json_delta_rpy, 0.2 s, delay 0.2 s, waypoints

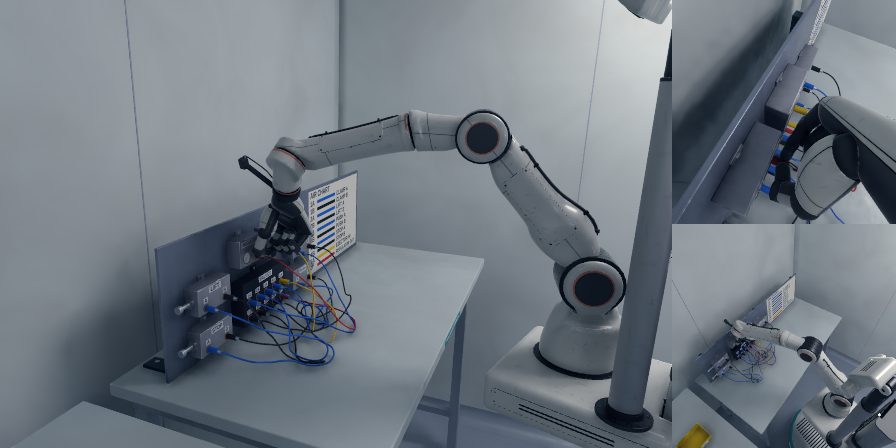R 755 247 1050, 23 38 -89, 30 -90 -31, 0, tips 25 53 155, 26 79 157, 9 64 89, -14 62 79, -31 60 72. Base. Camera -176 1068 1471, 62 -74 -26, -76 -64 1

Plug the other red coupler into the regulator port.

{"arm": {"position": {"x": 4.3, "y": 2.0, "z": 2.0}, "rotation": {"roll": 0.0, "pitch": -0.4, "yaw": 0.3}, "thumb": {"thumb_x": 4.2, "thumb_y": 17.2, "thumb_z": -9.2}, "index": {"index_x": 4.2, "index_y": -17.8, "index_z": -10.0}, "middle": {"middle_x": -0.1, "middle_y": 0.7, "middle_z": -0.5}, "ring": {"ring_x": -0.7, "ring_y": -0.4, "ring_z": -0.3}, "little": {"little_x": 0.7, "little_y": 0.0, "little_z": 0.5}}, "base": {"forward": -0.1, "left": -0.1, "turn_left": 0.0}}
